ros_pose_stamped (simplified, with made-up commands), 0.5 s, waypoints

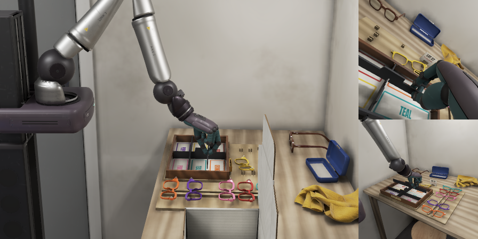R 535 -24 72, 10 -1 -100, 99 -12 10, 0, tips 15 41 124, 25 52 126, 7 54 124, -10 43 56, -22 42 51. Base. Camera 469 -1728 731, -1 95 -31, 100 1 -1
pose: {position: {x: 0.5347, y: -0.0243, z: 0.0723}, orientation: {x: 0.748, y: 0.662, z: 0.031, w: 0.037}}
gripper: {position: 0.0000}
thumb: {thumb_x: 0.0152, thumb_y: 0.0406, thumb_z: 0.1239}
index: {index_x: 0.0246, index_y: 0.0524, index_z: 0.1256}
middle: {middle_x: 0.0074, middle_y: 0.0538, middle_z: 0.1245}
ring: {ring_x: -0.0102, ring_y: 0.0425, ring_z: 0.0561}
little: {little_x: -0.0219, little_y: 0.0419, little_z: 0.0513}
base: {forward: 0.0000, left: 0.0000, turn_left: 0.000}

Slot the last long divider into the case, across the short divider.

pose: {position: {x: 0.5354, y: -0.0246, z: 0.0671}, orientation: {x: 0.745, y: 0.665, z: 0.037, w: 0.038}}
thumb: {thumb_x: 0.0188, thumb_y: 0.0616, thumb_z: 0.1149}
index: {index_x: 0.0212, index_y: 0.0411, index_z: 0.1209}
middle: {middle_x: 0.0058, middle_y: 0.0439, middle_z: 0.1195}
ring: {ring_x: -0.0106, ring_y: 0.0421, ring_z: 0.0558}
little: {little_x: -0.0216, little_y: 0.0419, little_z: 0.0512}
base: {forward: -0.0002, left: 0.0002, turn_left: 0.000}
